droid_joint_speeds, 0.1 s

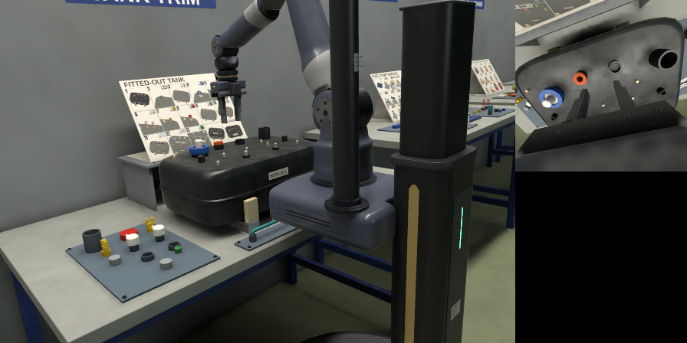R joints 2 29 84 0 67 -2, 510 -14 278, 0 0 -100, 0 -100 0, 47. Torso joints 495. Base. Camera -521 791 447, 73 -64 -26, -67 -74 -7

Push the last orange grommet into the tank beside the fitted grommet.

[0.51, -0.04, 0.09, 0.00, -0.05, -0.51, 0.57, 0.000, 0.000, 0.000, 0.00]
